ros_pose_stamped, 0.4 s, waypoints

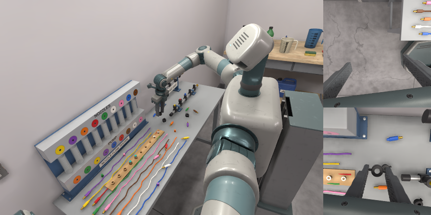R 577 -323 95, 14 -3 -99, -24 -97 0, 41. L 397 602 261, 0 0 -100, 0 -100 0, 128. Base. Camera 76 613 876, 38 -73 -57, -91 -40 -9
right_pose: {position: {x: 0.5765, y: -0.3229, z: 0.0946}, orientation: {x: 0.990, y: -0.122, z: 0.070, w: 0.007}}
right_gripper: {position: 0.0408}
left_pose: {position: {x: 0.3970, y: 0.6020, z: 0.2607}, orientation: {x: 1.000, y: 0.001, z: 0.000, w: 0.001}}
left_gripper: {position: 0.1280}
base: {forward: 0.0000, left: 0.0000, turn_left: 0.000}

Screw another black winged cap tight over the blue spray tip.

right_pose: {position: {x: 0.5472, y: -0.4414, z: 0.1065}, orientation: {x: 0.993, y: -0.100, z: 0.066, w: 0.008}}
right_gripper: {position: 0.0308}
left_pose: {position: {x: 0.3968, y: 0.6019, z: 0.2609}, orientation: {x: 1.000, y: 0.001, z: -0.001, w: 0.000}}
base: {forward: -0.0001, left: -0.0001, turn_left: 0.000}
